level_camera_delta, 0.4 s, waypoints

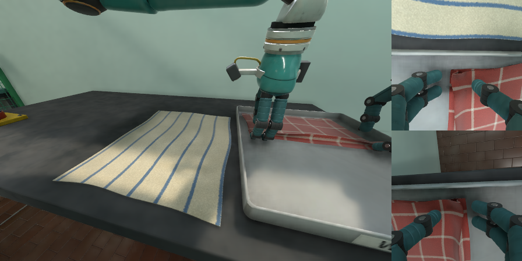R 355 128 219, 7 98 19, -25 20 -95, 40, tips 0 -29 145, 12 27 146, -12 28 146. L 143 132 266, 5 98 19, 24 -20 95, 39, tips 0 29 146, 12 -27 147, -12 -27 146. Base. Head 14 29. Camera 163, 0 48 88, 100 0 0

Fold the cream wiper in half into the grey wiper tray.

R495497482500500500507t500497500i500503500m500504500 L495496481500500500509t500504500i500495500m500495500 B500500500
